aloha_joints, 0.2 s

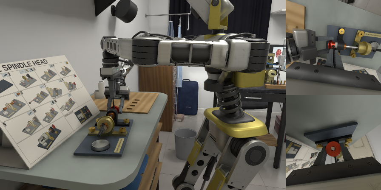R joints 102 49 -129 105 -35 22 109, 452 -99 924, 17 74 -66, -98 21 -2, 43. L joints 93 -3 -88 68 -88 93 -126, 456 -83 1004, 0 0 -100, 31 95 0, 4. Torso joints 424. Base. Camera 434 789 1229, -12 -96 -26, -99 13 -2
[1.630, -0.061, -1.530, 1.184, -1.530, 1.623, -2.208, 0.04, 1.780, 0.864, -2.250, 1.839, -0.606, 0.382, 1.903, 0.39, 0.424, 0.000, 0.000, 0.000]

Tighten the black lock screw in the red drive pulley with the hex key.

[1.625, -0.064, -1.534, 1.179, -1.530, 1.627, -2.314, 0.00, 1.781, 0.865, -2.249, 1.838, -0.605, 0.385, 1.903, 0.30, 0.423, 0.000, 0.000, 0.000]
